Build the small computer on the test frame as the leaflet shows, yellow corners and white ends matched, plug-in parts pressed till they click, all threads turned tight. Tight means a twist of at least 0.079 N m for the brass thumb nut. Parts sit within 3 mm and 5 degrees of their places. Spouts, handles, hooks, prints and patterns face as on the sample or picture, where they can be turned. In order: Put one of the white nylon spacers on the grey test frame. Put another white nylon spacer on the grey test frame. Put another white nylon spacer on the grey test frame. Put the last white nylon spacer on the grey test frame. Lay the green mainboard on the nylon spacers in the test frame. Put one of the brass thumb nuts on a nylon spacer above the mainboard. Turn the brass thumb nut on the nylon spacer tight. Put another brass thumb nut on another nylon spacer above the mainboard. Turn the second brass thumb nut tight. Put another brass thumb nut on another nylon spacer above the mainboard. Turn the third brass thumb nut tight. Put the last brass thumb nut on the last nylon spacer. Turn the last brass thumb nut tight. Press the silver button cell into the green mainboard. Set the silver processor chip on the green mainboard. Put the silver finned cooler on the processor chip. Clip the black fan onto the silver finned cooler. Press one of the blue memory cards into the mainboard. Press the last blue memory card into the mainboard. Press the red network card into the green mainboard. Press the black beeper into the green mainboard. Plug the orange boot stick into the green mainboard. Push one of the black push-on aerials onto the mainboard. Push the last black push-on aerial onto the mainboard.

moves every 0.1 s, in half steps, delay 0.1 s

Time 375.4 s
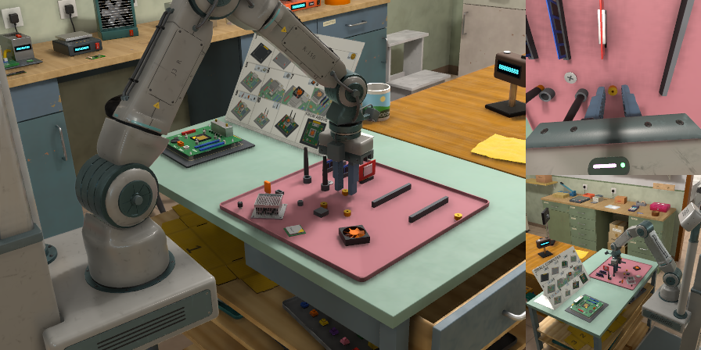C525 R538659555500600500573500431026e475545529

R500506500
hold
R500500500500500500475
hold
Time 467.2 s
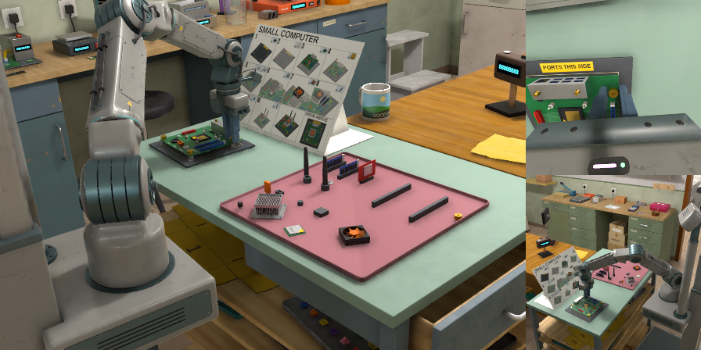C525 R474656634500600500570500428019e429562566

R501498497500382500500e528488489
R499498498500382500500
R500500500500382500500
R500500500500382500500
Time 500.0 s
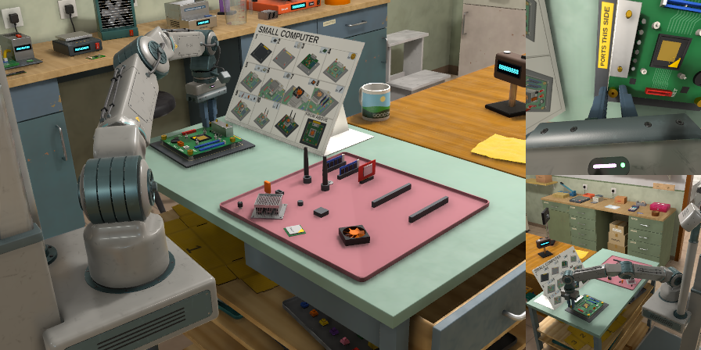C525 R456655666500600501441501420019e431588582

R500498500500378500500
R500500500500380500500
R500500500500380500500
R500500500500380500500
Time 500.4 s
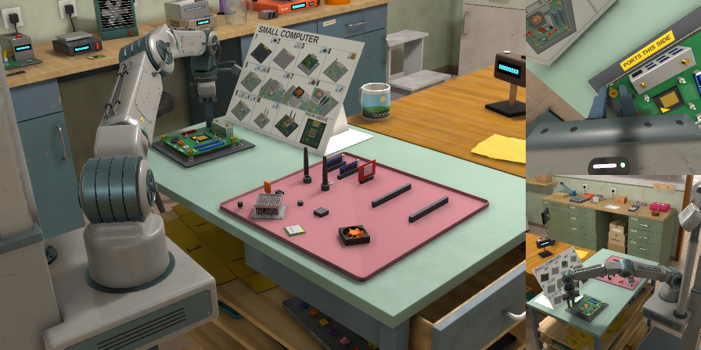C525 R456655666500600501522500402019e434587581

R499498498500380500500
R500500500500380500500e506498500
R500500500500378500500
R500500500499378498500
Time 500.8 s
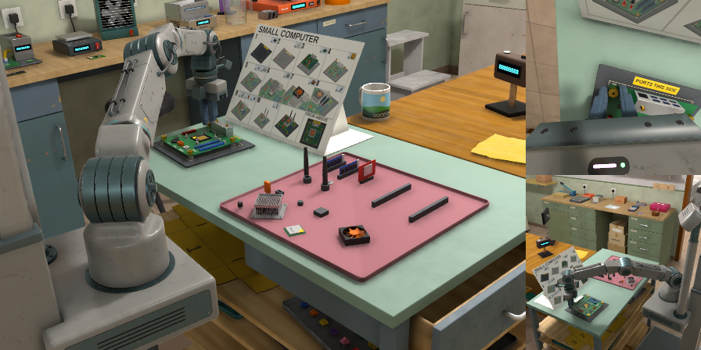C525 R456655666500600501588500452019e436586581

R502498499500380500500
R499498498500380500500
R499500498500380500500
R500500500500380500500
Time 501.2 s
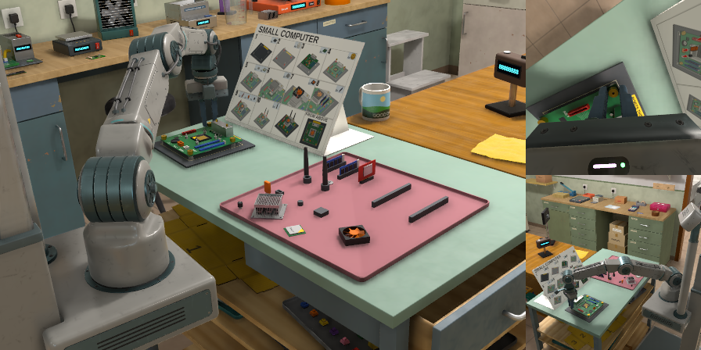C525 R456655666500600500594500535019e439585580

R500500500500380500500
R502500499500378500500
R499500498500378500500
R500500500500380500500
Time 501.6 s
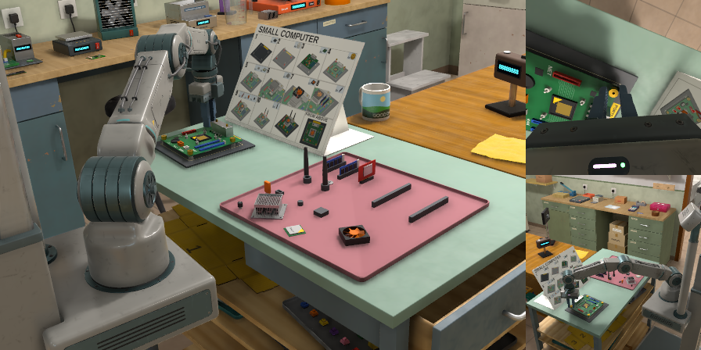C525 R456655666500600500535500594019e442585580

R500500500500380500500
R500500500500380500500
R502500499500380500500
R500500500500382500500e507500495
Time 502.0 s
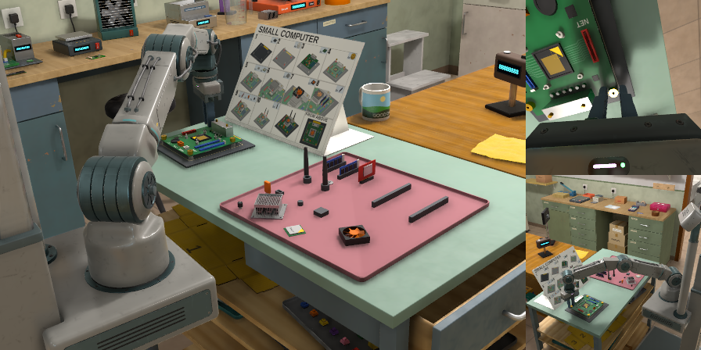C525 R456655666500600500453500588019e445585579

R502500499500400500500
R500498500500424500500
R502500499500458500500
hold
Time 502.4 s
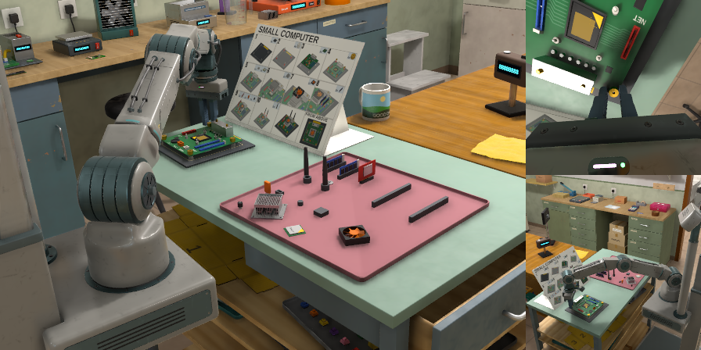C525 R456655666501600500409501542019e447586579

hold
hold
R500500500500526500482
R500500500500556500500
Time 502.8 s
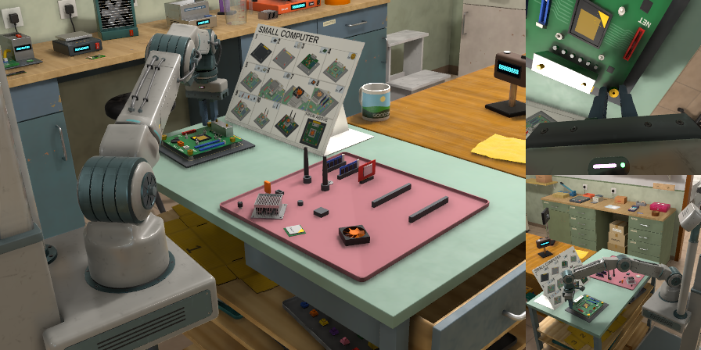C525 R456655666501600500409501541017e447586579

R500500500500586500500
R500500500500606500500
R500500500500618500500
R500500500500622500500
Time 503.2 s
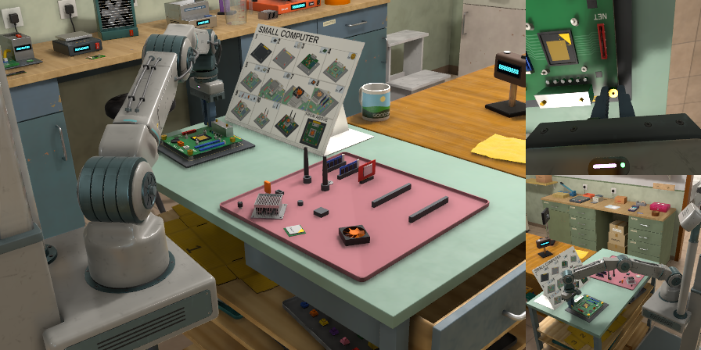C525 R456655666500600500451500587014e446586579

R500500500500622500500
R500500500500620500500
R500500500500620500500
R500500500500620500500e477500502
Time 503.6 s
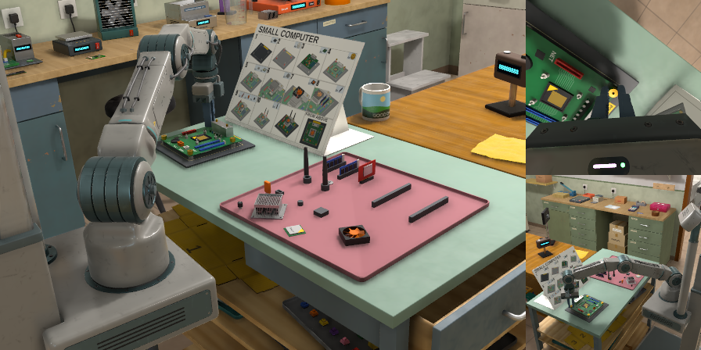C525 R456655666500600500534500594014e443585580

R500500500499620498500
R500500500499620498500
R500500500500620500500
R500500500500620500500
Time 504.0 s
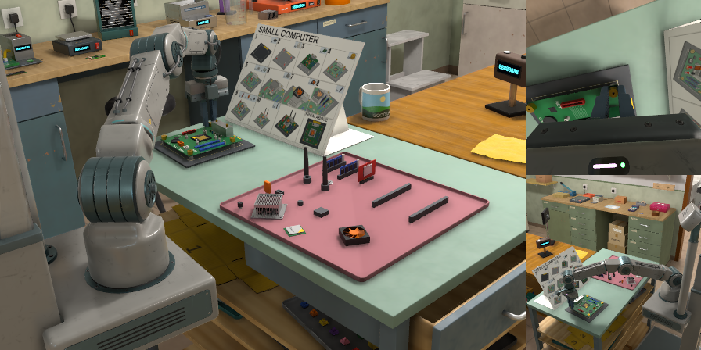C525 R456655666500600500593500537014e439586580

R500500500500622500500
R500500500500622500500
R500500500500620500500
R500500500500620500500
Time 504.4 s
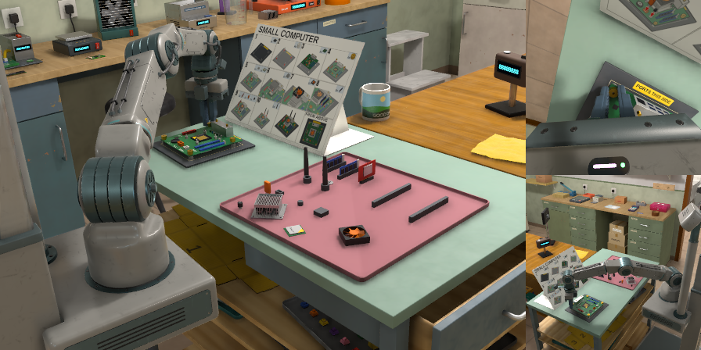C525 R456655666500600500589500453014e437586581

R500500500500620500500
R500500500500620500500
R500500500500620500500
R500500500500622500500
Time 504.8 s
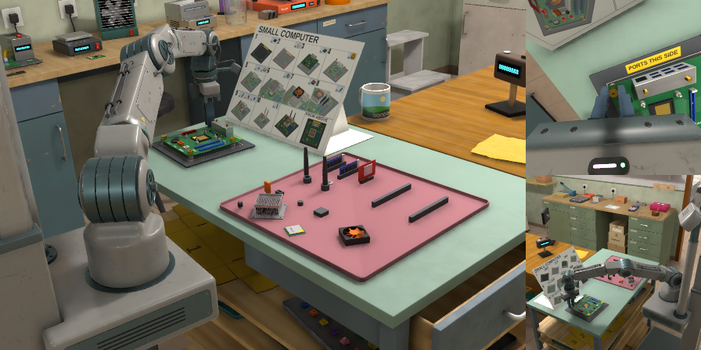C525 R456655666500600500524500403014e434587581

R500500500500622500500e482510505
R500500500500620500500
R500500500500620500500
R500500500500620500500
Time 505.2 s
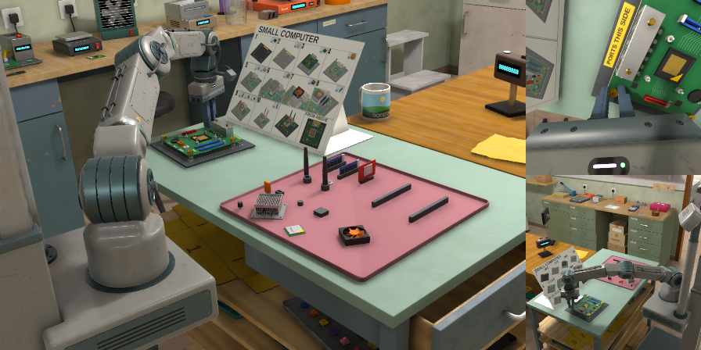C525 R456655666500600500442501418014e431588582

R500500500500620500500
R500500500500618500500
R500500500500600500500
R500500500500572500510
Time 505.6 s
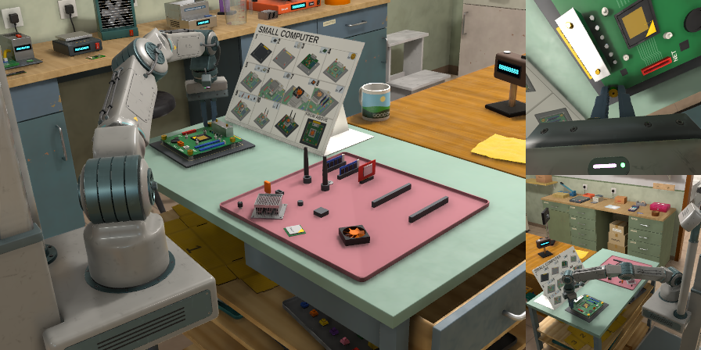C525 R456655666500600500401500488014e429590582

R500500500500518500505
R499500498500466500500
R501498497500424500500
R502498499500400500500
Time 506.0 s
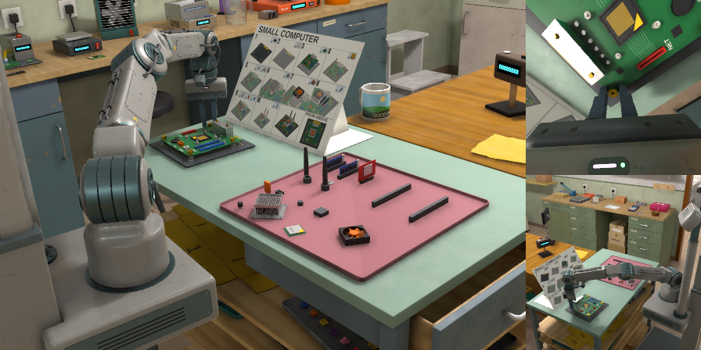C525 R456656666500600500400500491019e429590582

R501500502500390500500e506500500
R500500500500388500500
R499500498500388500500
R502498499500388500500
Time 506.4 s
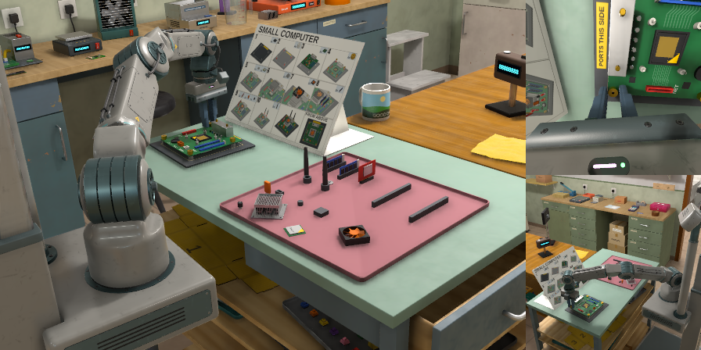C525 R456655666500600500435501424019e430589582

R502498499500388500500
R500498500500390500500
R499500498500406500500
R500500500500430500500
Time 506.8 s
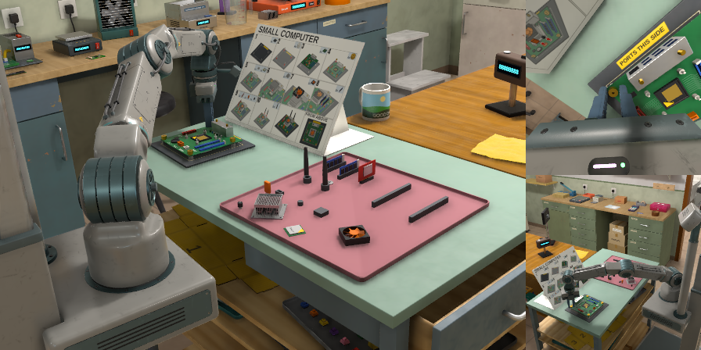C525 R456655666500600500507500400019e433587581

R500500500500460500500
hold
hold
hold
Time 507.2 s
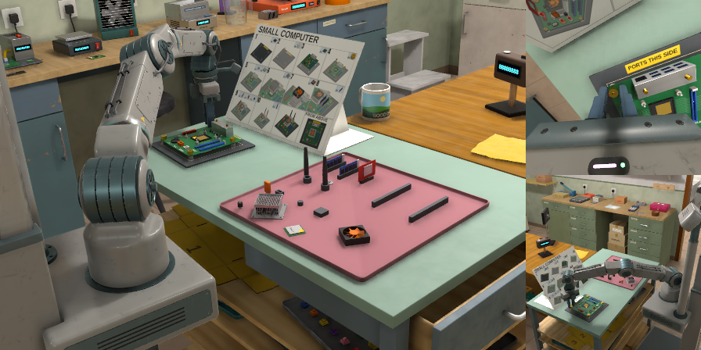C525 R457655666500600501531500405019e434587581

R500500500500526500481
R499500498500552500500
R499500498500580500500
R499500498500596500500
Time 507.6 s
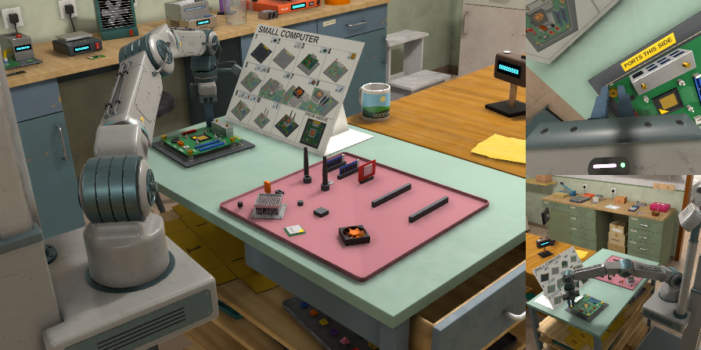C525 R457655666500600500508500400013e434587581

R500500500500582500500
R500500500500466500500
hold
hold
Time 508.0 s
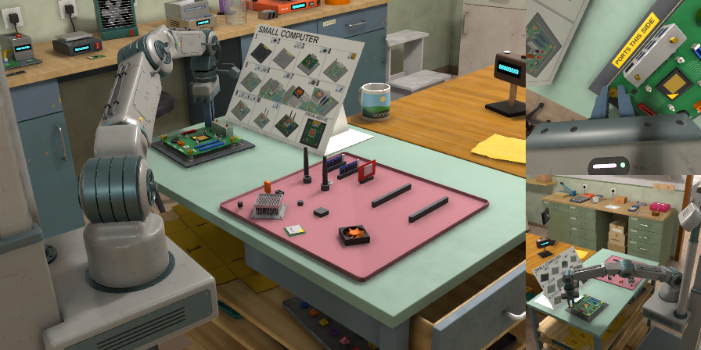C525 R456655666501600500493500400013e433587581

hold
hold
R500500500500512500500
R500500500500522500500
R500500500500518500500
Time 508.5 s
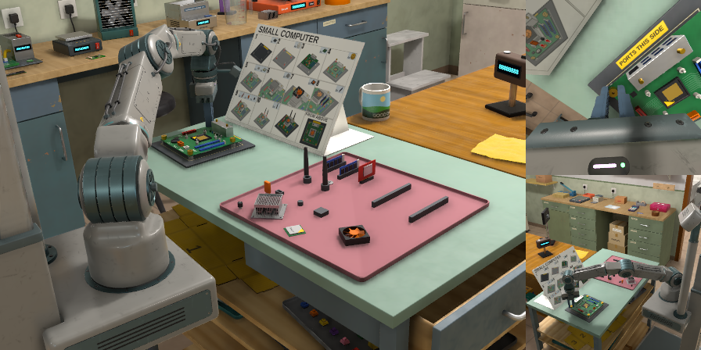C525 R456655666501600500494500400013e433587581

hold
hold
R502500499500502500510
R502500499500502500506
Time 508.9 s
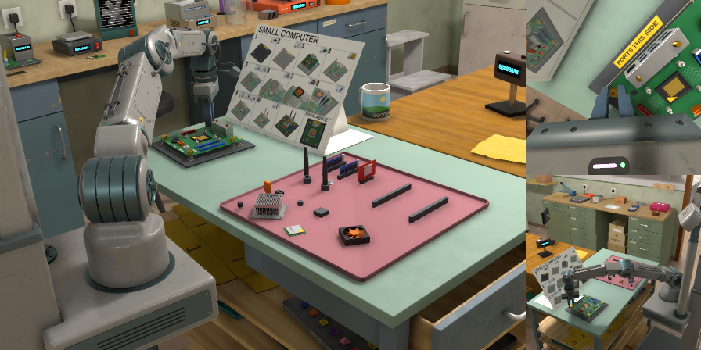C525 R456655666500600500487500401013e433587581

R502494499
R501468497
R505440492500498500500
R521432471500494500500
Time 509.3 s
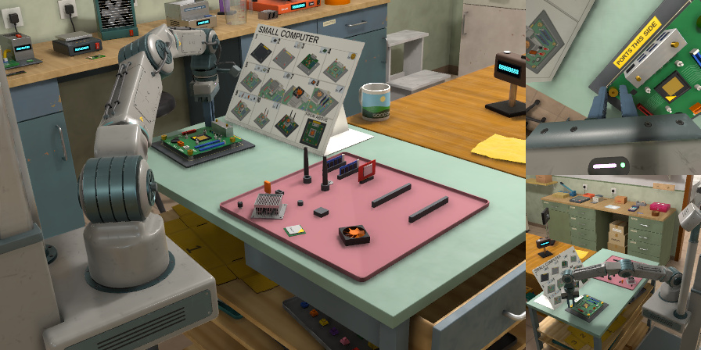C525 R457653666501600500486500401019e434587581

R540442448500490500510
R561462423500486500500
R575480405500482500500
R582490396500480500500e510418443
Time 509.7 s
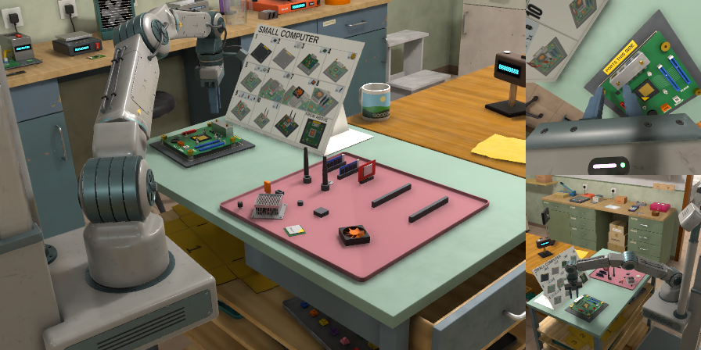C525 R464642656501600501492501400029e434572574

R584492395500478500500
R582494396500476500500
R584496395497476499500
R582494396497476499500
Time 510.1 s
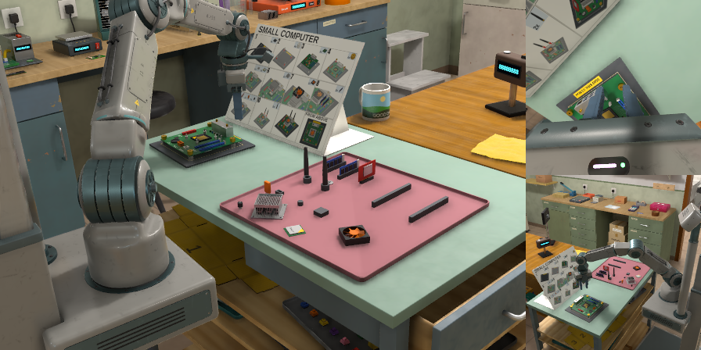C525 R481640635500600501508501400029e438557562

R582494396498474501500
R582494396500472500500
R582494396500472500500
R580494397499474498500
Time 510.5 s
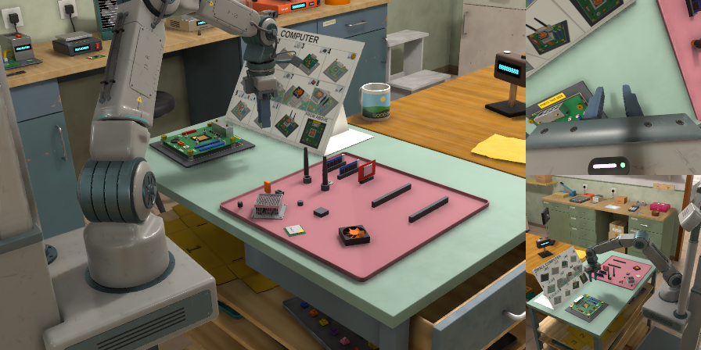C525 R498639613500600501526501404029e445547551

R582494396497476499500e531478458
R582496396500476500500e533484462
R583498398500476500500
R578504402500478500500
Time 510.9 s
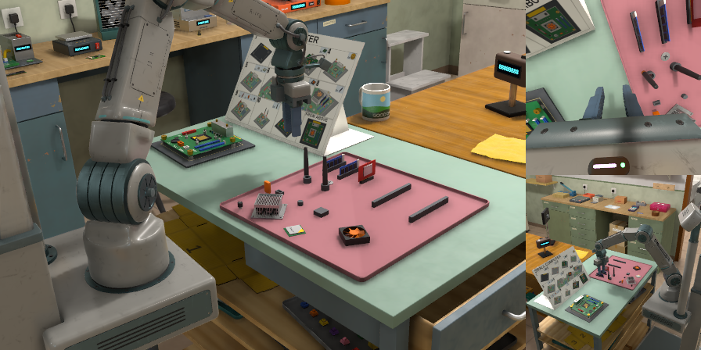C525 R514638592500600501543500410029e452542541

R571516411498482501500
R555546430498484501500
R537572452499488498500
R520580475499490498500
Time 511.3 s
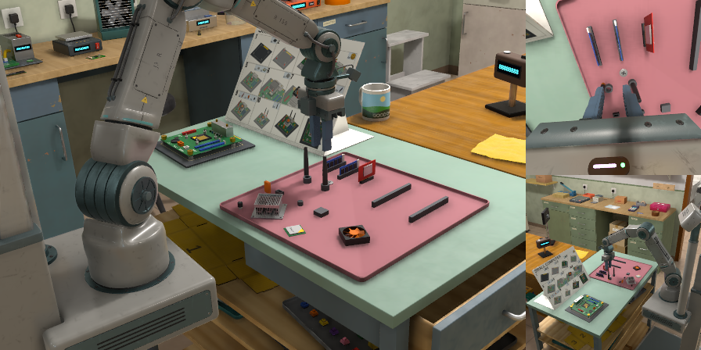C525 R528642574500600500555501417029e461542536

R507568491
R502542499500496500500
hold
hold
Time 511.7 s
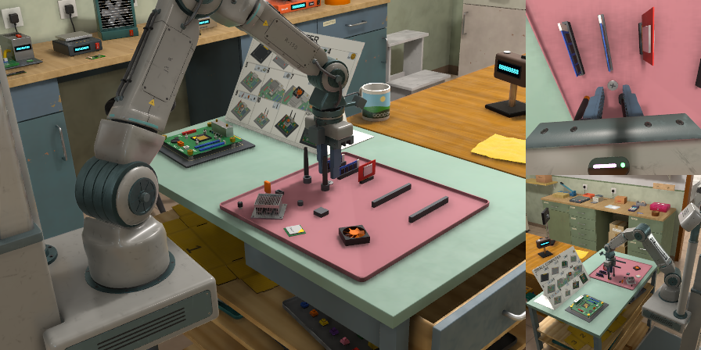C525 R531656570500600500560500420029e466546539

hold
hold
hold
R500510500
R500520500500500500495
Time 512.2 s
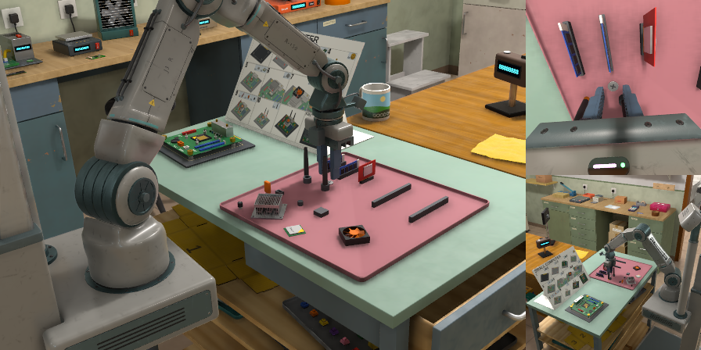C525 R531656570500600500560500420029e466546539

R500522500
R500516500
R499510498
R499508498
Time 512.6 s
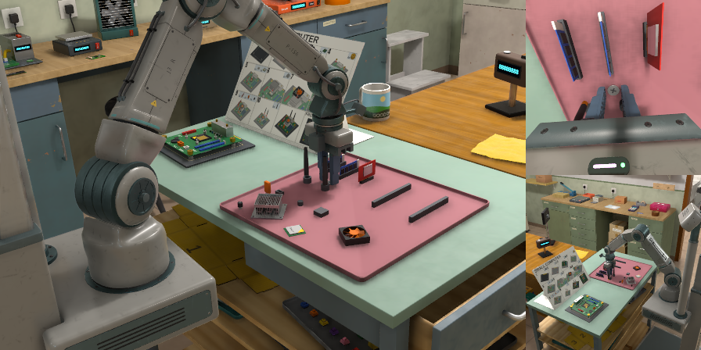C525 R531660571500600500560500420024e468548540

hold
hold
hold
R500500500500500500497
hold
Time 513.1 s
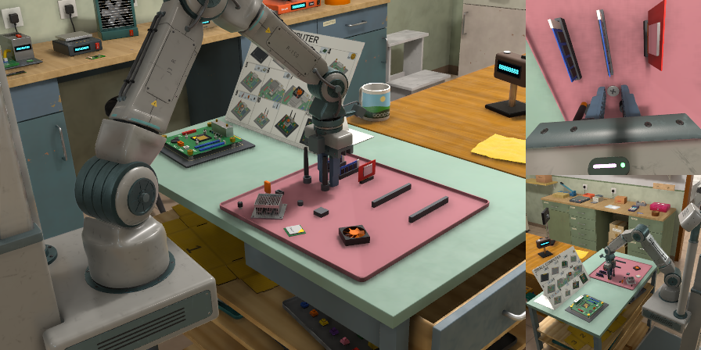C525 R531661570500600500560500420024e468548541

R500500500500500500497
hold
R500500500500500500497
hold
R500500500500500500497
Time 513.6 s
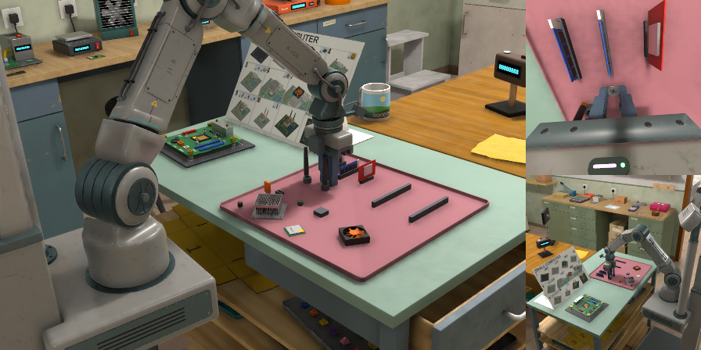C525 R531661570500600500560500420018e468548541

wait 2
R500468500500504500500
R500434500500506500500
R495404504500512500500
R485400510500518500500e455468478
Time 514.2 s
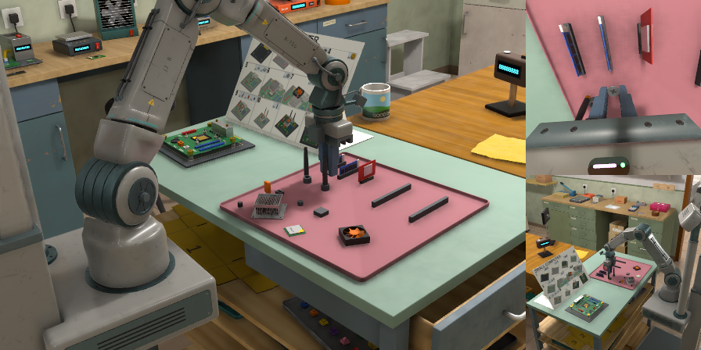C525 R531652570500600500557500418018e466546538

R466414524500522500500
R444440538500522500500
R423474555498526501500
R406496568498532501500
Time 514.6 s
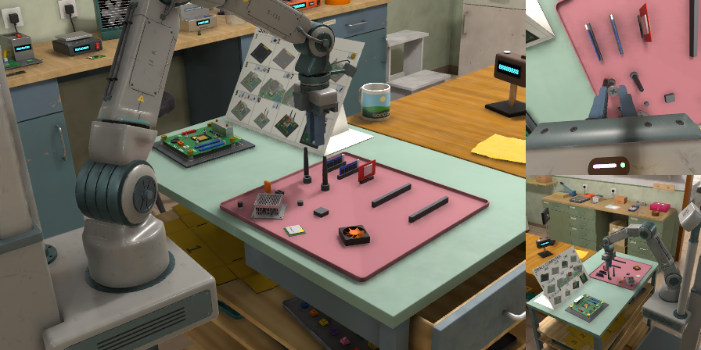C525 R523637576501600501544500410018e456540535

R397510573500536500500
R395512572500538500500
R395514572501540502500
R394516575501542502500
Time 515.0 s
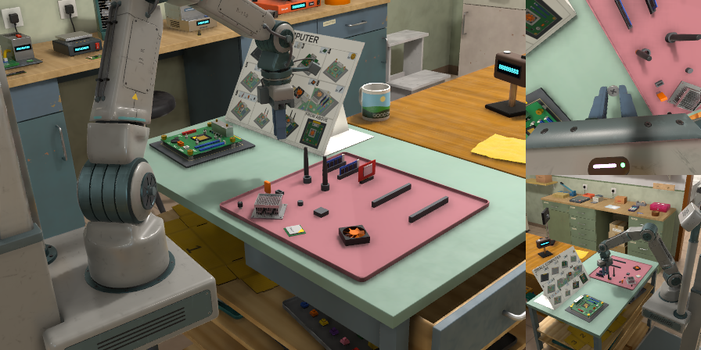C525 R502638591501600500520500402018e446539537

R396516574500544500500
R394514575500542500500e442516533
R394514575502542499500
R396514574502542499500
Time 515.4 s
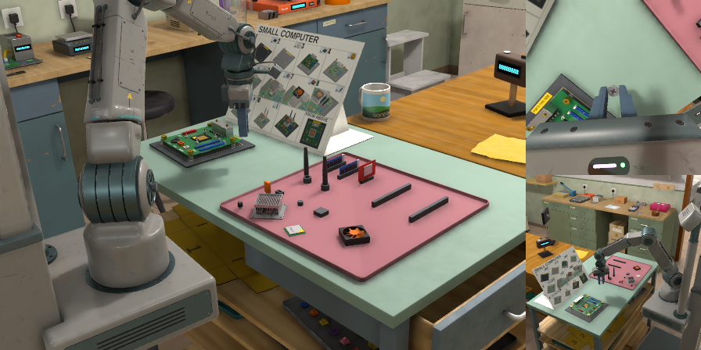C525 R480641607500600500490500401018e436541543

R395514572500540500500
R396514574501538502500
R394514575501536502500
R397514573500532500500
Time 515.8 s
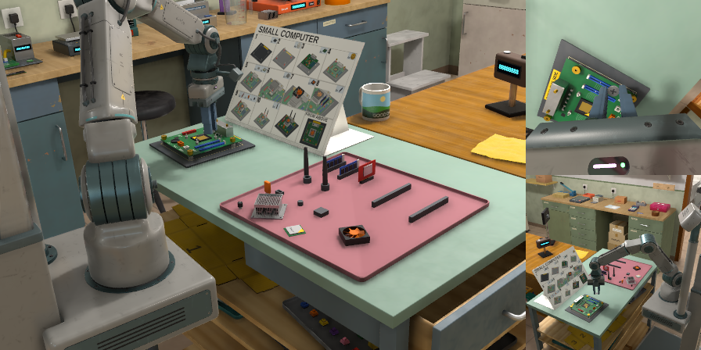C525 R459644622500600500463500407018e424546550

R399518571500528500500
R407524565502524499500
R430534548503518501500
R456538532503512501500e471536526
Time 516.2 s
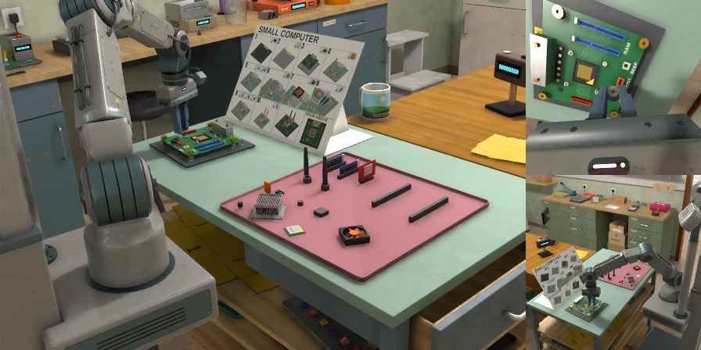C525 R439648636501600500446500416018e414555558

R480528514e482522515
R493510505500502500500e494508507
hold
hold
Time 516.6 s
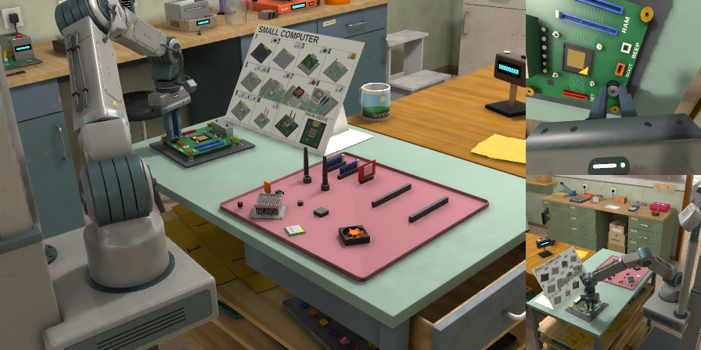C525 R435653639500600500442500418018e410560562

hold
R502502499
R502506499
R500510500
